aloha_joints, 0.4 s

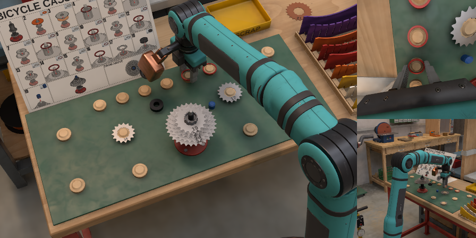R joints -17 8 98 0 74 -96, 701 195 23, 0 0 -100, -92 -39 0, 41. Camera -157 408 1143, 53 -11 -84, -24 -97 -2
[-0.296, 0.137, 1.711, 0.002, 1.291, -1.675, 0.37]

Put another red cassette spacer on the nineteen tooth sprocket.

[-0.298, 0.114, 1.597, 0.002, 1.427, -1.671, 0.00]
